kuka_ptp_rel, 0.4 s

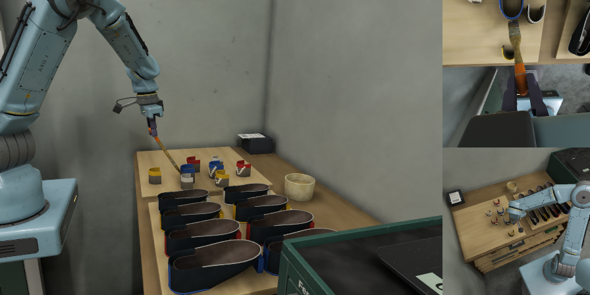R joints 36 30 77 124 -62 62 38, 427 138 191, 11 -2 -99, 20 -98 5, 16. Torso joints 468. Camera 357 -820 416, 29 92 -28, 96 -29 3

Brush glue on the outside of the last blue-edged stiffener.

PTP_REL {A1 4.70, A2 4.18, A3 0.18, A4 2.15, A5 -7.24, A6 -1.40, A7 -21.93}
GRIP(0.0)
